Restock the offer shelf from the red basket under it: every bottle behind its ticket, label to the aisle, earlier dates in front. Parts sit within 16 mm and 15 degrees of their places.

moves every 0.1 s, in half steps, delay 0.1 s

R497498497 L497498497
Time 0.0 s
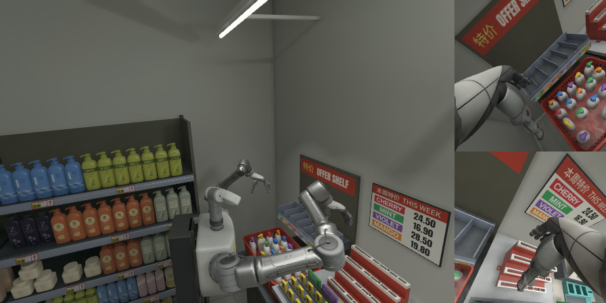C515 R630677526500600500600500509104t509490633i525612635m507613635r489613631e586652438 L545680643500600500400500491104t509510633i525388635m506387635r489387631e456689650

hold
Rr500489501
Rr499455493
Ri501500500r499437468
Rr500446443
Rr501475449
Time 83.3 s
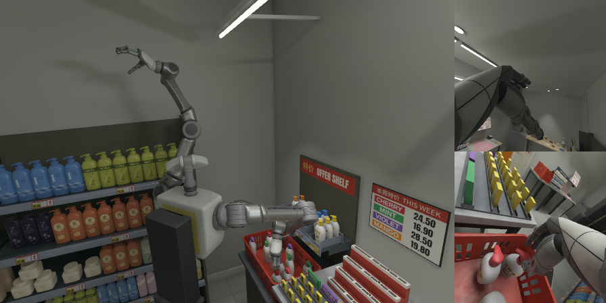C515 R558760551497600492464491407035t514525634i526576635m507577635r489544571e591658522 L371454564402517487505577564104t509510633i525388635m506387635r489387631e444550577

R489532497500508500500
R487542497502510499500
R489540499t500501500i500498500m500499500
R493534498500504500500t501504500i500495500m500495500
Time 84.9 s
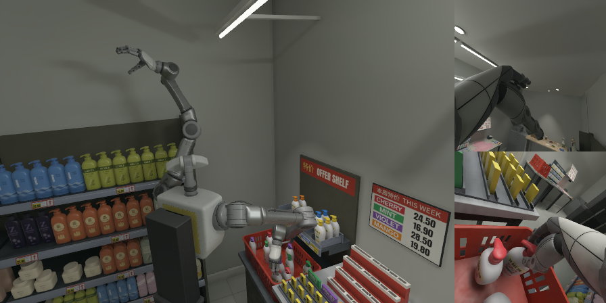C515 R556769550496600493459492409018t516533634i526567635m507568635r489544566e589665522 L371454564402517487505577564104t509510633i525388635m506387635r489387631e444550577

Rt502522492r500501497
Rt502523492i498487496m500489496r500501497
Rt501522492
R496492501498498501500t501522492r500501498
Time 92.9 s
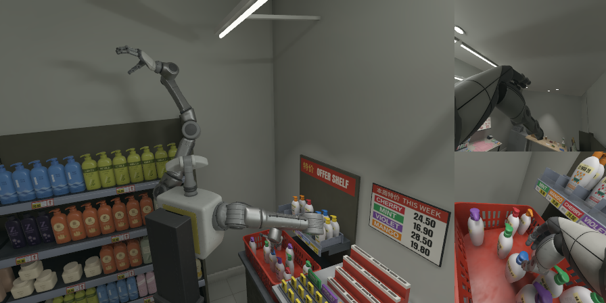C515 R559766595487598517551492586034t514526634i525576635m506576635r489543571e592668505 L371454564402517487505577564104t509510633i525388635m506387635r489387631e443551577

R494534500t501506500i500496501m500495500e482562472
R494526502t501509500i500493501m500492500e484546481
R494516502t501505500i500490500m500495500e489530489
R498512501t501505500i500494500m500495500e492520494
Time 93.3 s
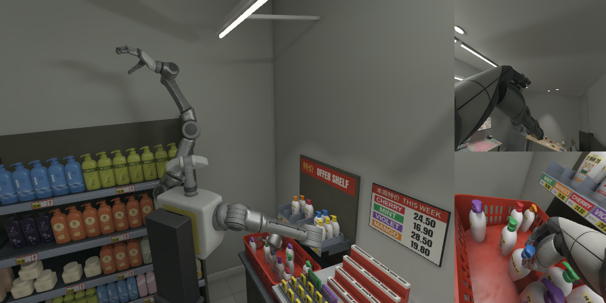C515 R558772595487598517551492586021t515532635i526570636m506569636r489543571e589679500 L371454564402517487505577564104t509510633i525388635m506387635r489387631e443551577

R498504501t500501500i500498500m500499500e497510497
Rt501511497i499496498m500496498r500500499
Rt502520494i499491497m500492497r500500497
R498496499t503525491i498488496m500489496
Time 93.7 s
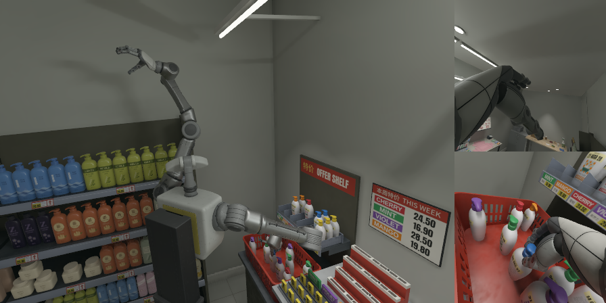C515 R558773596487598518551491586019t516533634i526569636m507568635r489543570e589680499 L371454564402517487505577564104t509510633i525388635m506387635r489387631e443551577

R498486499t502524491m500489495r500500497
R498474501t502525491i498487496m499488495r500500497
R498470501502502499500t502524492i498486496r500500497
R498478499t502524491r500500497
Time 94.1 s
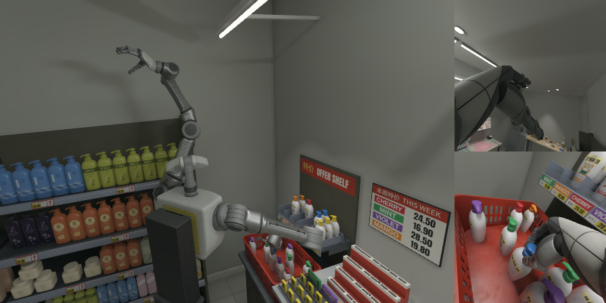C515 R558769596487597518551491585017t516534634i526568636m506568635r489543566e589678499 L371454564402517487505577564104t509510633i525388635m506387635r489387631e443551577

R498486499t502524491r500501497
Rt502524491r500501497
Rt502523492i498488496r500501497
R498496499t502523492m500489496
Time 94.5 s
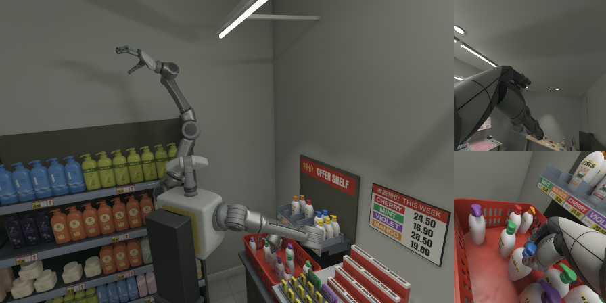C515 R558768596487597518552491585017t516534634i526568636m506567635r489544563e590677499 L371454564402517487505577564104t509510633i525388635m506387635r489387631e443551577

R499492498500502500500t502522492m500490496r500501498
R503476497500510500500t502522492
R507456496500522500500t502521492r500502499
R513434494500544500500t502521493
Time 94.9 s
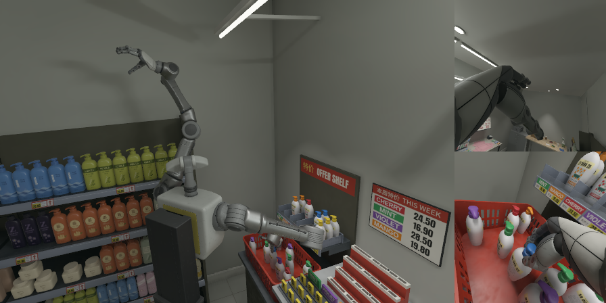C515 R560764595488597519558491581017t516534634i526568636m506567635r489546561e590677497 L371454564402517487505577564104t509510633i525388635m506387635r489387631e443551577

R521420492500562500500t502521493
R526412491499574498500t502522492
R529410492499580498500t502522492
R531410491499582498500t502522492
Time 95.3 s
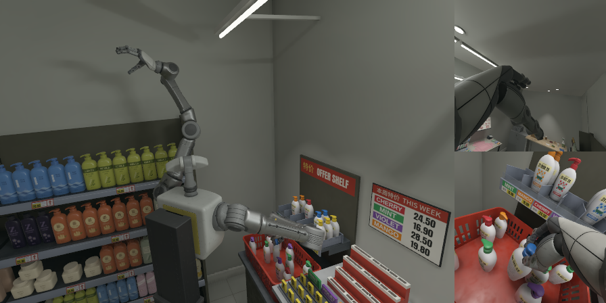C515 R566747594499597523590491544017t516534634i526568636m506567635r489547560e590677500 L371454564402517487505577564104t509510633i525388635m506387635r489387631e443551577

R533412491498582499500t502522492e497476573
R532414489497582497500t502522492e505440592
R534412488497584497500t502522492e504422596
R537416490495584497500t502522492e499422587
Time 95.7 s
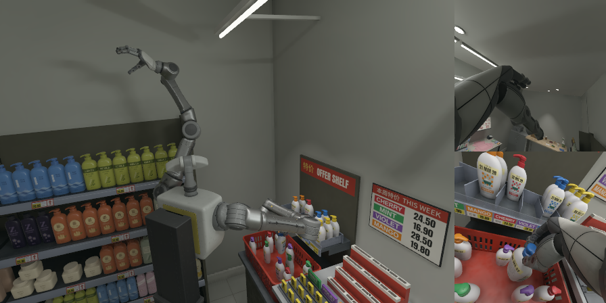C515 R574730591512597519599490486017t516534634i526568636m506567635r489547560e590668515 L371454564402517487505577564104t509510633i525388635m506387635r489387631e443551577

R540418489495582497500t502522492e499390585
R542418488495582497500t502522492e494368583
R546416487495584497500t502522492e488368570
R548418487494586500500t502522492e483386552 Le500502506
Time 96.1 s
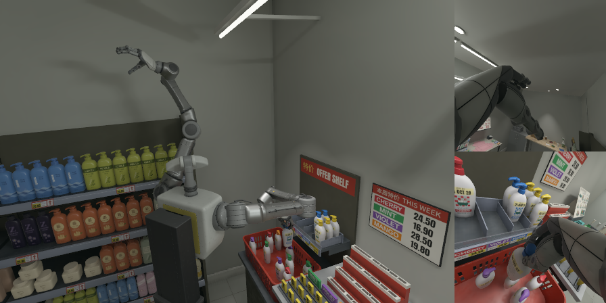C515 R583715588521598507575488434017t516534634i526568636m506567635r489547560e590644530 L371454564402517487505577564104t509510633i525388635m506387635r489387631e443551577

R552422486496584499500t502522492e481404543
R555424487496584499500t501522492e480418533
R557428488498584501500t501522492e478430533
R562432491498584501500t501522492e476440532
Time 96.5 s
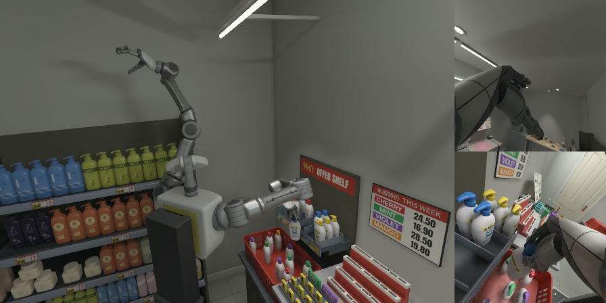C515 R595700585520598491524486404017t516534634i526568636m506567635r489547560e586627536 L371454564402517487505577564104t509510633i525388635m506387635r489387631e443551577

R567440494500582500500t501522492e474456534
R575454500501578498500t501522492e469478546
R580470503505570495500t501522492e469502552
R573486509506554492500t501522492e468524557
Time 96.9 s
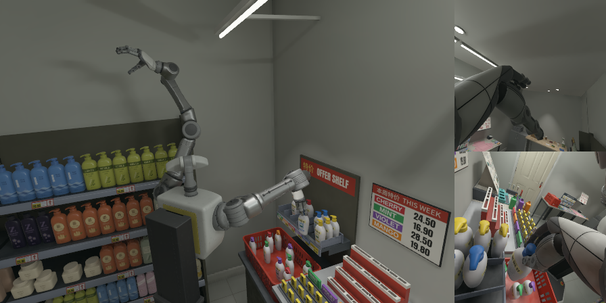C515 R610692584512598482468487406017t516534634i526568636m506567635r489547560e581621544 L371454564402517487505577564104t509510633i525388635m506387635r489387631e443551577

R560504508506538492500t501522493e469544554
R535522507504520493500t501522493e478552541
R511536503t501522492
R497538497501500498500t501522492
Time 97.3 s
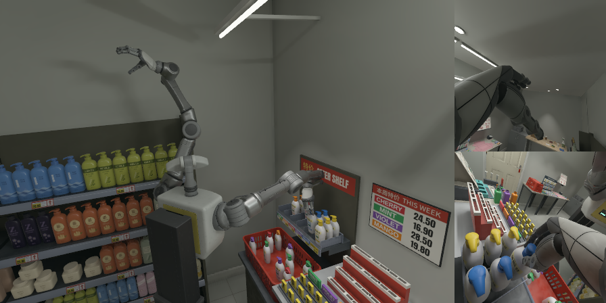C515 R619696586513598482451491413017t516534634i526568636m506567635r489547560e577629552 L371454564402517487505577564104t509510633i525388635m506387635r489387631e443551577

R492530494t501522493
R490518494t501522493
R491510496500500500500t501522493
Rt501522493
